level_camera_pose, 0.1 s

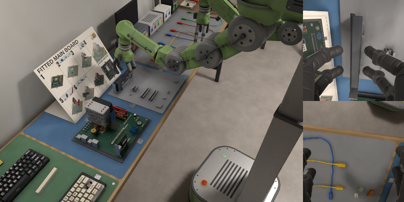R 263 772 1323, 0 100 0, -32 0 -95, 126, tips 18 -74 147, 18 74 147, -18 74 147, -18 -74 147. L -158 844 1109, -12 99 6, 88 13 -46, 32, tips 19 24 147, 18 -24 147, -18 -24 146, -18 24 147. Base. Camera 930, -1 69 72, 100 2 0
R566693581500600500468500405126t500500500i500500500m500500500r500500500 L460711527488599506588513454032t500500500i500500500m500500500r500500500 B500500500

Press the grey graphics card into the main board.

hold
